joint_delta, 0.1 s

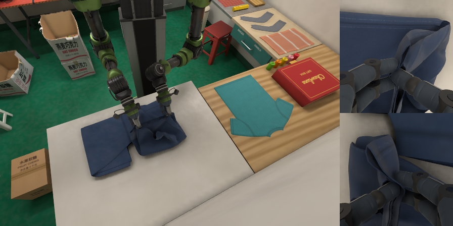R joints -12 -25 129 9 -46 166, 429 -134 107, 32 7 -94, -87 -37 -32, 0, tips 0 -5 140, 12 7 144, -12 8 144. L joints -52 -15 122 -53 -80 -116, 389 34 109, 32 7 -94, 91 25 33, 0, tips 0 3 141, 12 -7 144, -12 -6 144. Torso joints 644. Base. Camera 800 -84 865, -47 16 -87, 23 97 5

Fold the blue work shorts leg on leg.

R501501499500499499500t500518489i500483491m500481490 L501501499501500499500t500482489i500518491m500518491
